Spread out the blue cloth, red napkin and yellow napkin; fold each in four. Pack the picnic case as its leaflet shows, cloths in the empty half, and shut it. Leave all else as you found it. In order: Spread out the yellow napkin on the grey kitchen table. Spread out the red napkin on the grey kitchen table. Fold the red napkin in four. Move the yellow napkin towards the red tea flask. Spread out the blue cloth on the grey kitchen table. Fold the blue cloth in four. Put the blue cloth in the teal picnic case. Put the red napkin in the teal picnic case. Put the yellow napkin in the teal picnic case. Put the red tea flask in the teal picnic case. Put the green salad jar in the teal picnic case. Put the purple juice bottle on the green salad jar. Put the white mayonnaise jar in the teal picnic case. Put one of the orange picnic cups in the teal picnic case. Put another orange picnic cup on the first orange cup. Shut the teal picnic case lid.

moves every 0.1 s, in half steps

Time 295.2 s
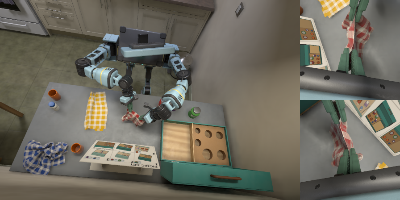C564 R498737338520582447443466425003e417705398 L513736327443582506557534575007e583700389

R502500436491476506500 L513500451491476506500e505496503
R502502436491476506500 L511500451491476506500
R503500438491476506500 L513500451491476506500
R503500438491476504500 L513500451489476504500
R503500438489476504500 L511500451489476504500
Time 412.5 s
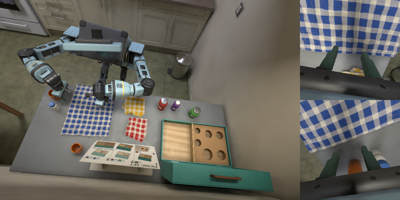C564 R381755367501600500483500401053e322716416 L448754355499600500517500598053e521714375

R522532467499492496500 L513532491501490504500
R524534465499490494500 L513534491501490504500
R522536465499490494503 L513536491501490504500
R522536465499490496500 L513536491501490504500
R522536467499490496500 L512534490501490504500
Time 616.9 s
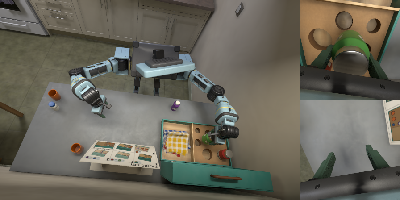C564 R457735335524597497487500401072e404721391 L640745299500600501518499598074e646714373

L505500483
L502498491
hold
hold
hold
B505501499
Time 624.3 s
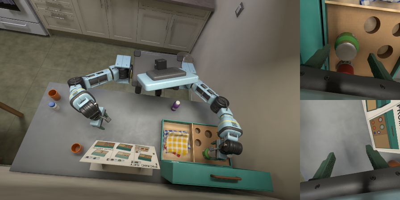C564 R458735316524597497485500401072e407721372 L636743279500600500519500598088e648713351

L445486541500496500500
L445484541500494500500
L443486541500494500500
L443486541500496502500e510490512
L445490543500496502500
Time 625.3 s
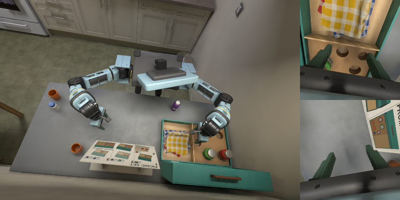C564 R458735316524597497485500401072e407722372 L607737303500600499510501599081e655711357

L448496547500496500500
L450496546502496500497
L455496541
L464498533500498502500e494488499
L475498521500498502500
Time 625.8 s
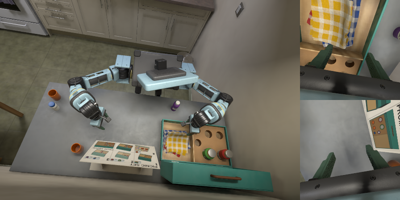C564 R458735316524597497485500401072e407721372 L595737314500600500507500600078e654710356

L486498513
hold
hold
L500500500
hold
B499500500
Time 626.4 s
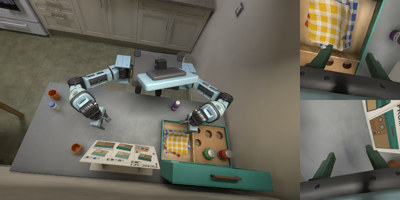C564 R458735316524597497485500401072e407721372 L593736316500600500507500600078e653709356

B490502501
B475504503
B461507504
B456508505
B460508504
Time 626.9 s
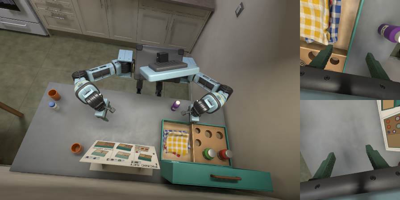C564 R463735332524597497487500401072e411721385 L598736334500600500506500600078e657709372

B473505503
L499504494
hold
hold
hold
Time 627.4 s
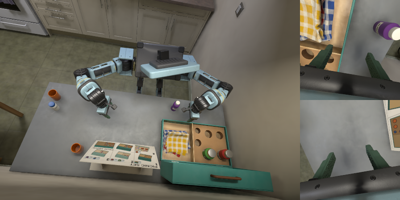C564 R464735335524597497487501401072e412722391 L599737337500600500505500600078e659709379

hold
hold
hold
hold
hold
L495502515
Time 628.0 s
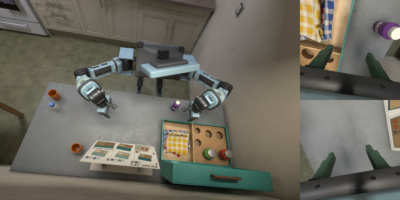C564 R464735336524597497487500401072e412721391 L599737338500600500505500600078e659709379

L486504531
L478504547
L474504558
L473504562500502500500
L471506564500502500497
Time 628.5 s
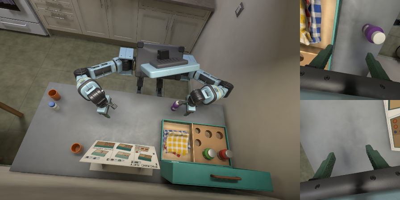C564 R464735336524597497487500401072e412721391 L594738350500600500506500600078e660709381

L471506564e499486506
L473506562
L477504551
L483502538
L490500520
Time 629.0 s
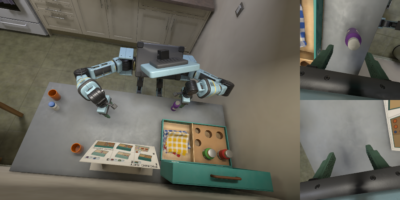C564 R464735336524597497487500401072e412722391 L588739365500600499506501600075e660706381

L497500507
hold
hold
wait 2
L500500498
hold
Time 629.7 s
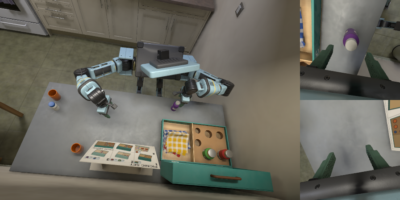C564 R464735336524597497487500401072e412722391 L587739365500600500506500600075e660706381

L500502498
hold
hold
L500510502
L498524502500500500497
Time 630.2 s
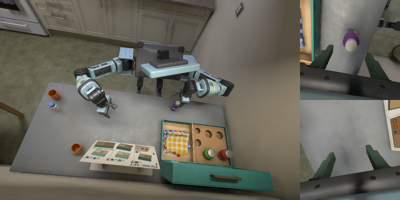C564 R464735336524597497487500401072e412721391 L587741365500600500506500600075e660706381

L498538502
L496546503
L499550504e508520499
L498552502500500500497e510518500
L500550500
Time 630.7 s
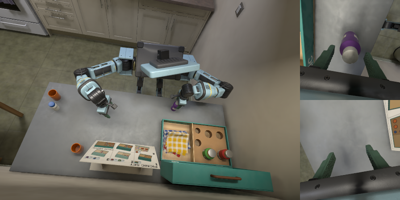C564 R464735336524597497487500401072e412721391 L587754366500600500506500600069e661711380

L500550500
L500542502
L500530502
L500516500
hold
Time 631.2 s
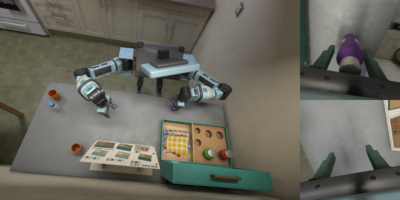C564 R464735336524597497487500401072e412721391 L587762366500600500506500600069e662716379

hold
hold
L500498500500502502497
hold
L500500500500500500497
L500500500500500500497
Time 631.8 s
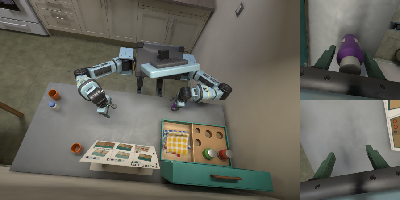C564 R464735336524597497487500401072e412721391 L587762366500600500507500600063e662716380

hold
L500500500500500500497
hold
L500500500500500500497
hold
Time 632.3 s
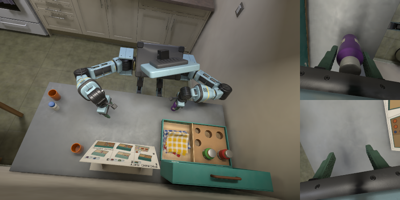C564 R464735336524597497487500401072e412721391 L587762366500600500507500600057e662716380

L500500500500500500497
hold
L500500500500500500497
hold
L500500500500500500497
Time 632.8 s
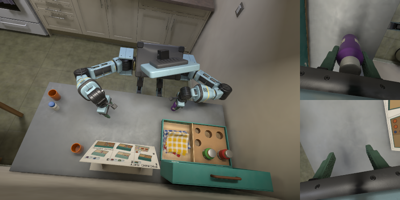C564 R464735336524597497487500401072e412721391 L587762366500600500507500600049e662716380

hold
L500500500500500500497
hold
L500500500500500500497
L500500500500500500497
L500500500500500500497
L500500500500500500497
L500500500502500500497
L500500500502500500497
L500500500500500500497
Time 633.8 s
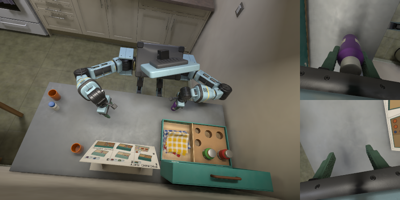C564 R464735336524597497487500401072e412721391 L587762366500600500507500600049e662716379

L500498500500500500497
L500494498500498500497
L499484496500500500497
L501472496500500500497
L502462491500500500497
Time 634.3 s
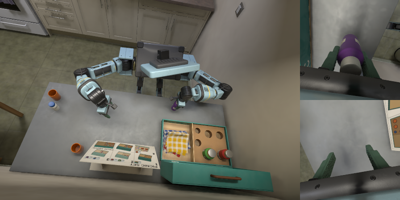C564 R464735336524597497487500401072e412721391 L587758365500600500506500600049e662715380

L505454485500500500497e497478505
L510450476500500500497e499478506
L516452466500500500497e499482506
L519454460500500500497
L522458455500500498497
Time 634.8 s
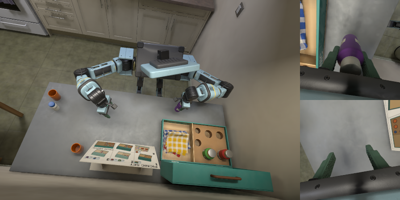C564 R464735336524597497487500401072e412722391 L590745357500600500506500600049e662711381

L526462452500500498497
L529470450500500500497
L533480449498502500497
L535490449498502500497
L539496448500502500497
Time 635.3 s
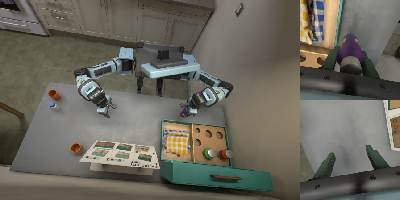C564 R464735336524597497487500401072e412722391 L599739344500600500508500600049e661711381

L541498445500502500497e502502502
L541500445500502498497
L541500447500504498497
L539500448500504500497
L541500447498502500497
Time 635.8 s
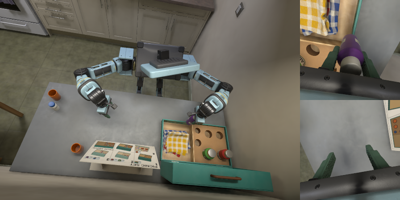C564 R464735336524597497487500401072e412722391 L610739329500600501510499599049e661712380

L539500446498502500497
L536502444
L532504443500502498497
L530506441500504498497
L527506440500504500497
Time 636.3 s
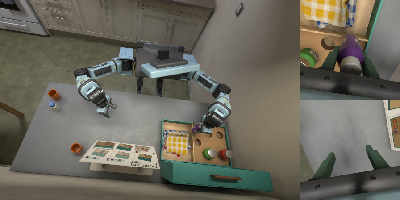C564 R464735336524597497487500401072e412722391 L619741314500600501513500599049e657713376

L525506438500502500497
L523506441498502498497
L522506443498502498497
L519506450498502500497
L515506459500502500497
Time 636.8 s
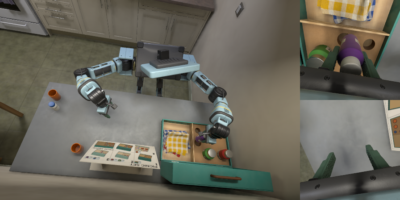C564 R464735336524597497487500401072e412722391 L625743299499600500515500599049e647713369

L511504471500500498497
L507500482500500498497
L504498491498500500497
L501498496498500500497
hold
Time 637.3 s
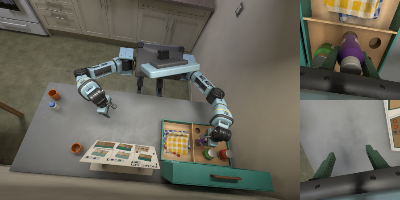C564 R464735336524597497487500401072e412722391 L626743295500600500515500599049e643713367

hold
hold
L500502500
L500508500
L500512500
L500514500
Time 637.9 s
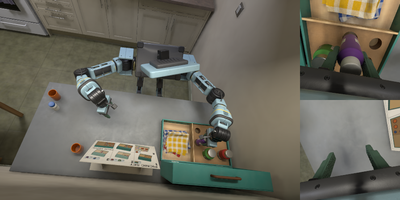C564 R464735336524597497487500401072e412722391 L626745295500600500515500599049e643714367

L498516500500500502500
L498516500
L500512500
L500508500500500500497
L500504500500500500497
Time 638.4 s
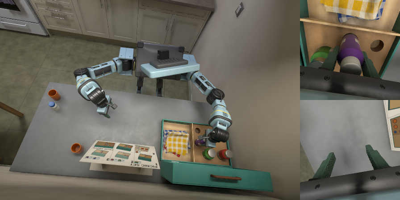C564 R464735336524597497487500401072e412722391 L626748295499600500515500599049e644716367

L500502500500500500497
L500500500500500500497
L500498500500500500497
L498498500500500500497
L498498500500500500497
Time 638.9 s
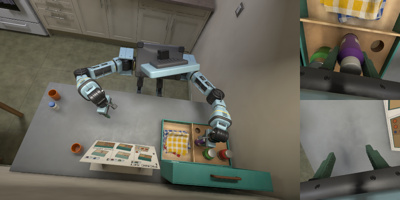C564 R464735336524597497487500401072e412722391 L626749295499600500515500599049e645716367

L500498500500500500497
L500498502500500500497
L500498502500500500497
L500498500500500500497
L500498500500500500497
L500500500500500500497
L500502500500500500497
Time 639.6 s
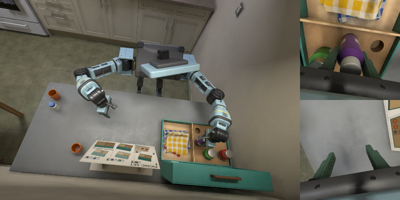C564 R464735336524597497487500401072e412722391 L626749295499600500515500599049e645716367

L500506500500500500497
L500508500500500500497
L502508500500500500497
L500508500500500500497
L500508500500500500497
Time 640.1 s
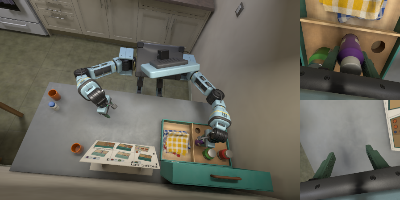C564 R464735336524597497487500401072e412722391 L626751295499600500515500599049e645717367

L500506500500500500497
L500500500500500500497
L500498500500500500497
L500498500500500500497
L500500500500500500497
L500504502500500500497e504494499
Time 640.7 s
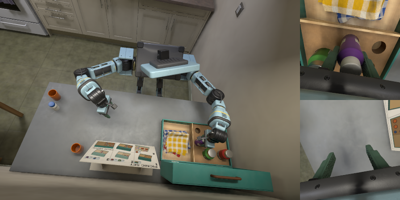C564 R464735336524597497487500401072e412722391 L626752295499600500515500599049e645718367

L500508502500500500497
L500510500500500500497
L500514500
L500514500
L500512500500500500497
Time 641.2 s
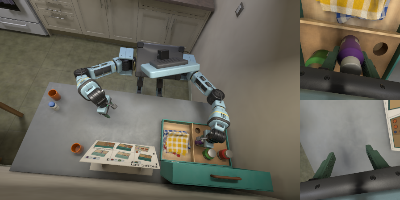C564 R464735336524597497487500401072e412721391 L626755295500600500515500599049e646718367

L498510500500500500497
L500512500500500500497
L500512500500500500497
L500512500500500500497
L498506500500500500497
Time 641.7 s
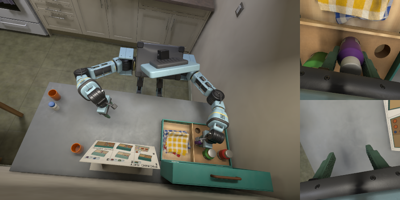C564 R464735336524597497487500401072e412721391 L626759295500600500515500599049e647720367

L500502502500500500497
hold
hold
L500502500502500500514
hold
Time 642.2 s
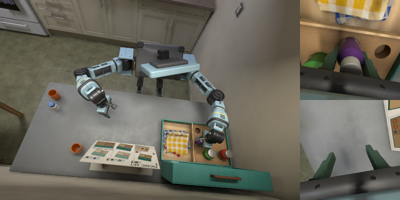C564 R464735336524597497487500401072e412721391 L626759295499600500515500599052e647720367

hold
hold
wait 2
R498500500 L500492500
R496500503 L500484500
R495500505 L500468500
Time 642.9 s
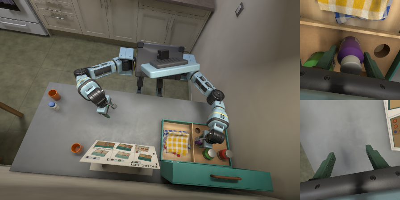C564 R464735336524597497487500401072e412722391 L626757295500600501515499599063e647719367

R491500506 L500456500500500500503
R487500509 L500440500
R486500511 L498432498
R486500511 L488436500
R485500509 L476448503500502500500
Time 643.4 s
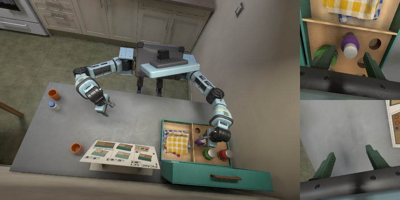C564 R461735338524597497487500401072e410722394 L625742295499600501515499599066e641712366

R485500509500502500500 L456468502
R486500511 L438484504500502500500
R486500511 L428494506500502498500
R485500509 L426494508498502500500
R485500509 L424496508498504500500
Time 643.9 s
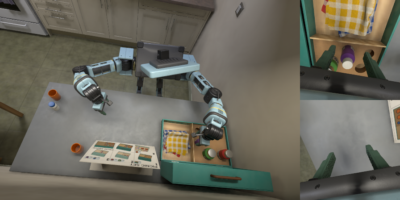C564 R457735341524597497486500401072e408723397 L609737297500600500517500599066e635709364

R486500511 L424500506
R486500511 L424502506500498500500
R484500511 L424502508500496500497
R484500511 L424504508500494500500
R486500511 L424504508500494500500
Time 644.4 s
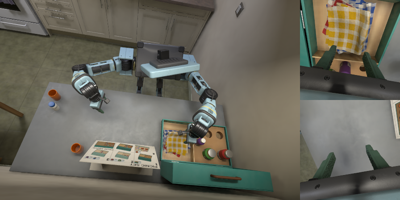C564 R453735344524597497486500401072e406724401 L589738299500600500515500599063e626709361

R485500509500502500500 L424504508500494502500
R485500509 L426504508500494502500
R486500511 L426506508500494500500
R486500511 L428506508500496500500
R487500509 L436504506500496500500
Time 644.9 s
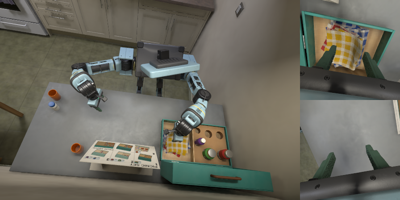C564 R449735346524597497485500401072e404724404 L569739301500600500510500599063e613709359

R491500506 L448502506500496500500
R493500503 L466502504
R494500503 L480502502
hold
hold
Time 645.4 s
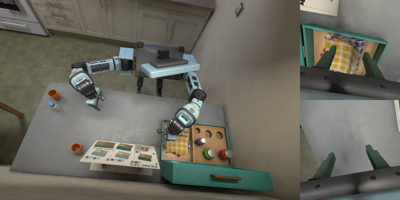C564 R447735347524597497485500401072e403725406 L560739302500600500509500600063e607709359

L500500500
hold
hold
B502498495
B504493486
B506488475
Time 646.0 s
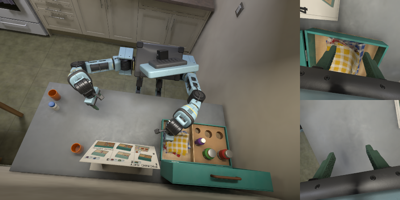C564 R443735349523597496483500402072e401725407 L555739301500600500511500599063e604709357

B509484465
B511480455
B513475447
B514471440
B516469433
